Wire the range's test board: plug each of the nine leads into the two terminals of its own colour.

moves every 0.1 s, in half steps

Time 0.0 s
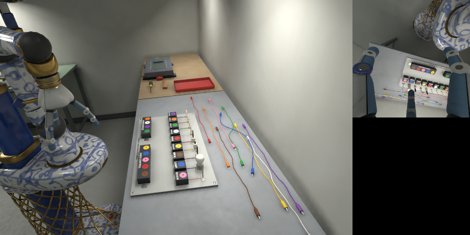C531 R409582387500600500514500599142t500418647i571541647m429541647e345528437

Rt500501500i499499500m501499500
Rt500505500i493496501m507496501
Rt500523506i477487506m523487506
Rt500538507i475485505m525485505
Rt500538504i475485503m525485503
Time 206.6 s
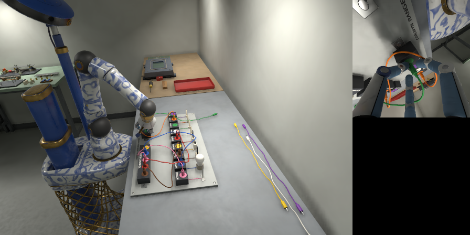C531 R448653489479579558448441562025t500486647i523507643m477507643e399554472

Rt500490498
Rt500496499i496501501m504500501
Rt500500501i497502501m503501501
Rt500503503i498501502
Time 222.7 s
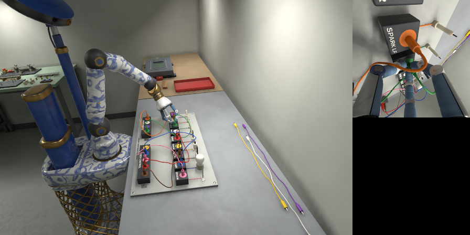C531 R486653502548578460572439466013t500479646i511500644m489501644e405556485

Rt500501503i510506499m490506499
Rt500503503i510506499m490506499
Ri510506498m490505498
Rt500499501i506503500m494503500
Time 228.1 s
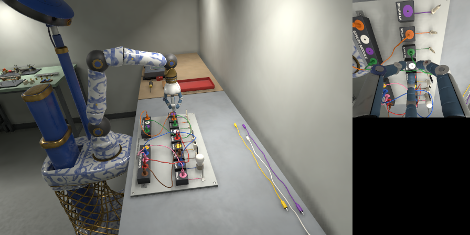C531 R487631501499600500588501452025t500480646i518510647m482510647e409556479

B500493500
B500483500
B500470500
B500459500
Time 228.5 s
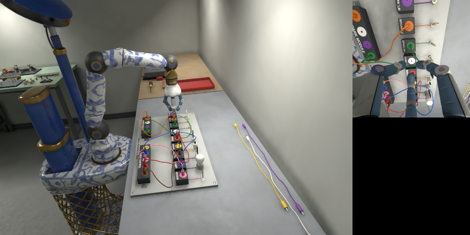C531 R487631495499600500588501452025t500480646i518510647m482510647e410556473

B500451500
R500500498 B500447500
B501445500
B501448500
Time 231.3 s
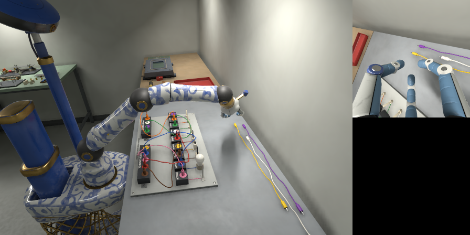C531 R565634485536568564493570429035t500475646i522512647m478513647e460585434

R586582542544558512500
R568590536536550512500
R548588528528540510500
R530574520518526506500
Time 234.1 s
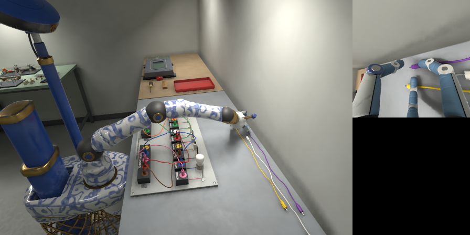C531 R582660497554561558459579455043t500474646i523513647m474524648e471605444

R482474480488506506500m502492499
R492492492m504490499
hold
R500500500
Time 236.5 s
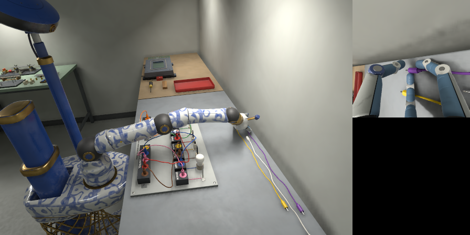C531 R586667501548564560460576450021t500478647i516507645m484507645e476623447

Ri491497500m509497500
Ri498503502m501502502
Ri499504502m503502502
Rm503501501
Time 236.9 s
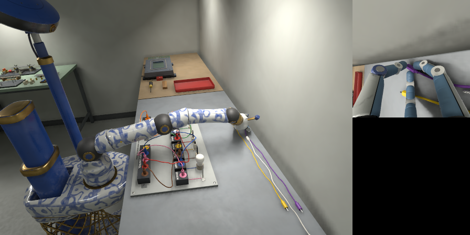C531 R586667501548564560460577450017t500481646i513506647m486505648e476623447

Rm503500501
hold
hold
Ri498501499m502502499
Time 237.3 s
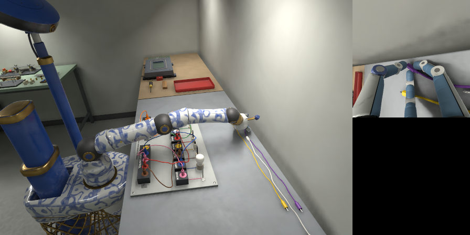C531 R586667501548564560460577450016t500481646i513506647m487504649e476623447

Ri480491487m517494490
hold
Ri482493489m516496491
Ri486498493m517499492
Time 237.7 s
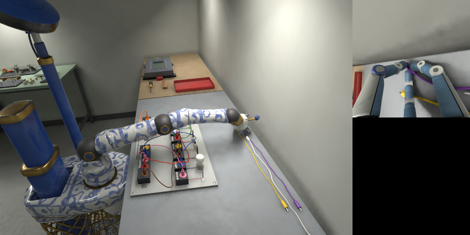C531 R586667501548564560459576450012t500481646i509501643m486501647e476623447

Ri488500494
Ri488500495
hold
R500500500
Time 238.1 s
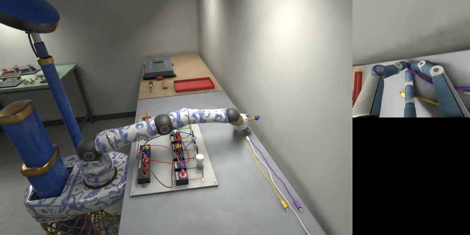C531 R586667501548564560459576450013t500481646i510502644m487501647e476623447

hold
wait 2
Ri481494487m519496489
Ri480494486m520496488
Ri480494487m520497489
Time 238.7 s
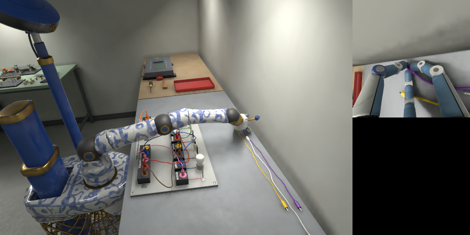C531 R586667501548564560459576450012t500481646i509500642m486499646e476623447

Ri482496489
Ri483497490
hold
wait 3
R500496500
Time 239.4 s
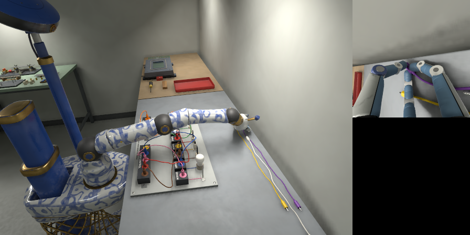C531 R586667501548564560459576450012t500481646i508500642m486499646e476623447

R498494500
R484494498
R468498498
R458498496
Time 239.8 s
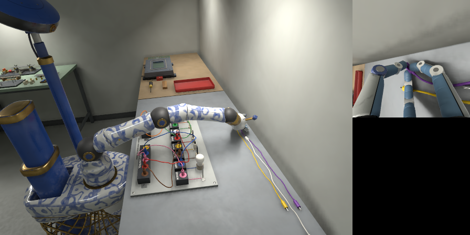C531 R583667501548564560460577450012t500481646i508500642m486499646e474614447

R456500496
R458502496
R460502496
R474500498
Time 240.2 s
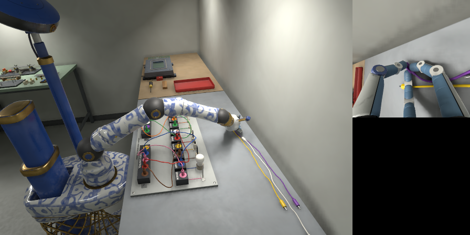C531 R574667500548564560460577450012t500481646i508500642m486499646e469601444

hold
hold
hold
hold
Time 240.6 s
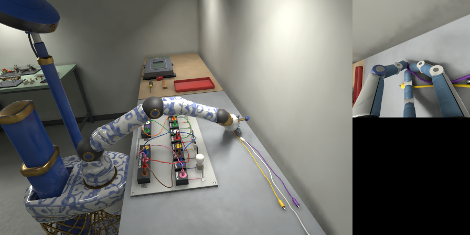C531 R573667500548564560460577450012t500481646i508500642m486499646e468599444

hold
hold
Rt500497500i502502499m500503498
Ri510506499m490506499
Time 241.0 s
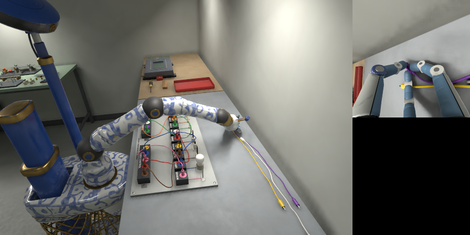C531 R573667500548564560460577450013t500480646i509500642m486500646e468599444

Rt500497500i510506498m490506498
Ri510506498m490506498
Ri512506501m488508499
Ri507504502m485510501
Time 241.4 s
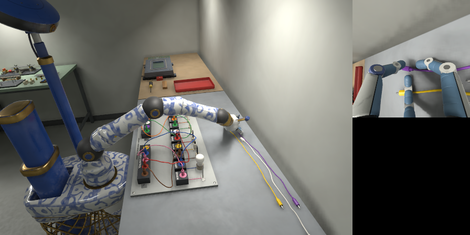C531 R573667500548564560459577450034t500477646i523508640m473507643e468599444

Ri503502503m486509505
Rm497503505
R500502500i499499501m510497503
Rm512497503
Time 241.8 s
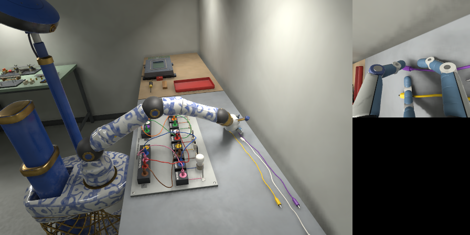C531 R573666500548564560459577450036t500477646i524509643m471506647e468599443

Rm513498502
Rm515498500
R500496498t500502500i501506504m505506499
R496478492500494500500i497503504
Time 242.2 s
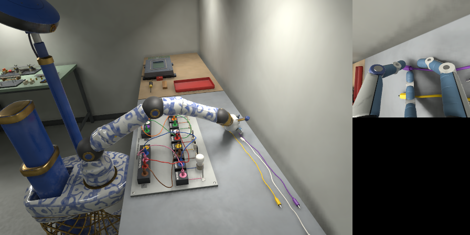C531 R573666500548564560460577450028t500478646i524510645m484507647e468599443

R490458482500488500500t500501500i501505503m499504499
R486452474500482500500t500507497i493498497m509496495
R486458472500480500500t500515493i483491491m520489488
R490476482500486500500t500499501i497499501m497502501
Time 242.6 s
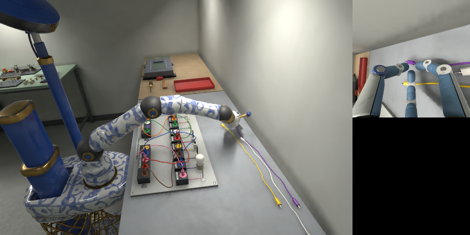C531 R570657495540564565466577445006t500488642i514508641m495503640e467596439

R496490492
Ri505503505
hold
R500500502500498500500t500498500i501500500m497502500
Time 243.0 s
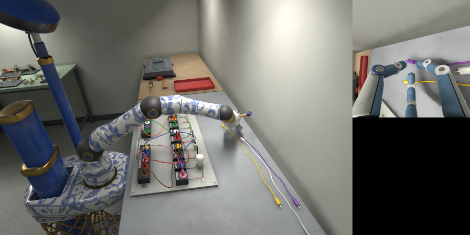C531 R570657495539564566467577445025t500479647i518511647m483510647e467596439

R500500510500494500500m498501500
R500500518500488500500
R500500514
hold
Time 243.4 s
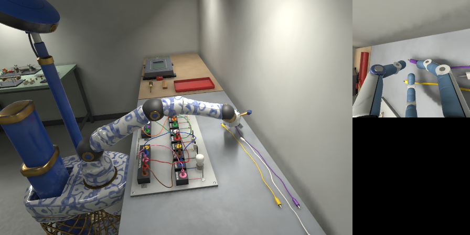C531 R570657497536564568470576443028t500478646i519511646m481511646e469599439

hold
R498500500
hold
hold
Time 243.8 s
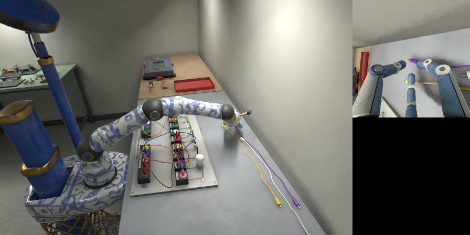C531 R570657497536564568470577443028t500478646i519511646m481511646e469599439

R508502516
R516506532
R518516538
R516520532
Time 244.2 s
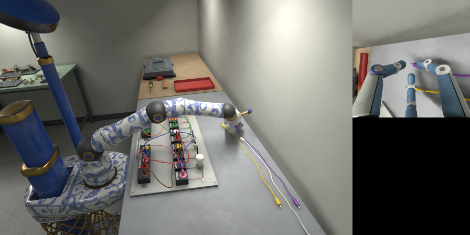C531 R572659503535565568470576443028t500478646i519511646m481511646e471605443

R512526522
R506530510
R502530504
R500528502
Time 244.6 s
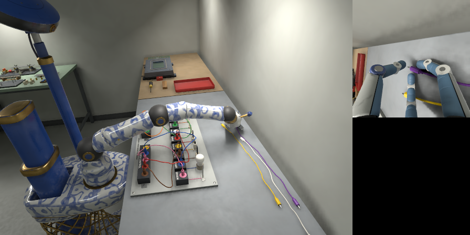C531 R573665505535564568470576443028t500478646i519511646m481511646e473610445

R500522500
R500514500
R500512500i500503501
Rm500505501
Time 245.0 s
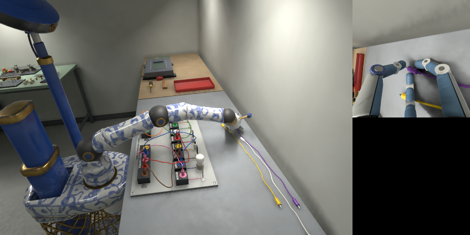C531 R573667505536564568470577443025t500478647i519507645m481506645e473611444

Ri500506502m499506502
Ri501507502m499507502
Rt500503500i489497501m511498501
Ri479492489m519493493
Ri480494489m517494493
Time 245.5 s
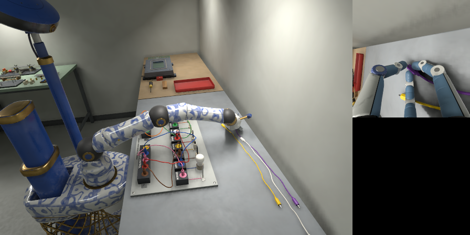C531 R573668505536564568470577443013t500481646i511502644m487501645e473611444

Ri487500492m510501496
Ri489501495m511503497
hold
hold
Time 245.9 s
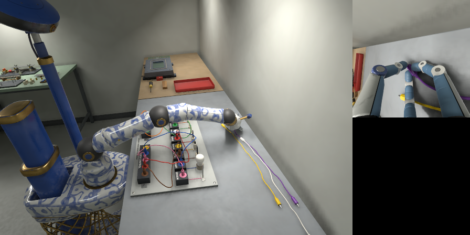C531 R573668505536564568470577443013t500481646i510503643m487501645e473611444

hold
Ri490500495m511503496
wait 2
Ri483494492m521496489
Rm522496488
hold
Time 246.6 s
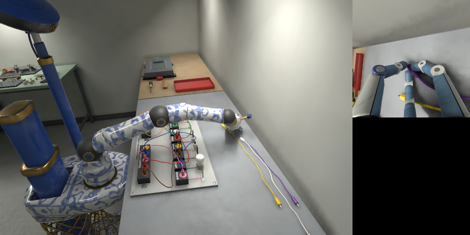C531 R573668505536564568470577443012t500481646i510502643m488500645e473611444

Ri482496492m520498489
hold
Ri482497491
hold
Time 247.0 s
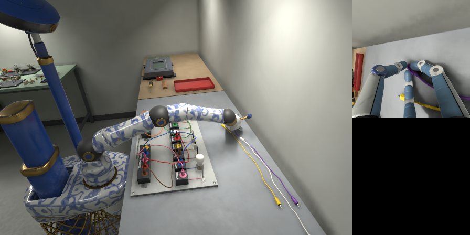C531 R573668505536564568470577443012t500481646i510501644m488499645e473611444

hold
hold
R494480502
R484456506498498500500
R470426510490490496500
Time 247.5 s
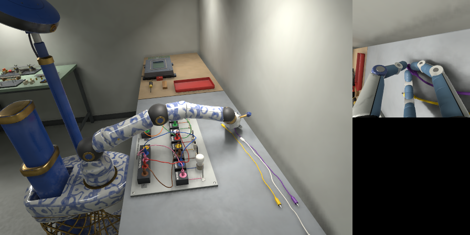C531 R572664506535565568470576443012t500481646i510501644m488500645e472607445

R458406514480482490500
R446394518468472484500
R434392522458464480500
R422396528450460476500
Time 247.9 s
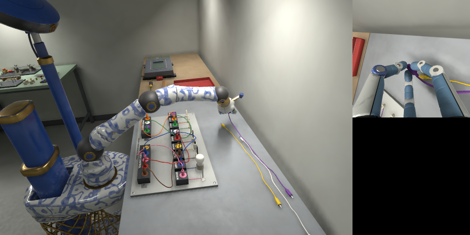C531 R561644509531574559491565424012t500481646i510501644m488499645e463593449

R410406532446456474500
R398422536442452474500
R390438538440452474500
R382454540438450472500
